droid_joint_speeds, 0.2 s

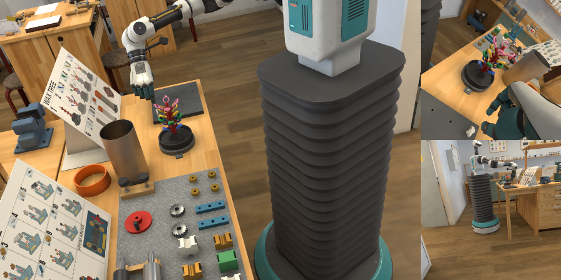R joints -4 72 96 106 -71 -67, 371 -443 952, 0 2 -100, 40 92 2, 4, tips 15 33 125, 16 60 126, 6 44 74, -9 40 65, -22 39 59. Torso joints 413. Base. Camera 746 743 1657, -34 -72 -60, -83 53 -16

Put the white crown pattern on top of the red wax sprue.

[0.06, -0.28, -0.25, -0.23, -0.13, -0.21, 0.87, 0.000, 0.000, 0.000, 0.000, 0.000, 0.000, 0.000, 0.000, 0.000, 0.000, 0.000, 0.000, 0.000, 0.000, 0.000, 0.000, 0.000, 0.000, 0.00]
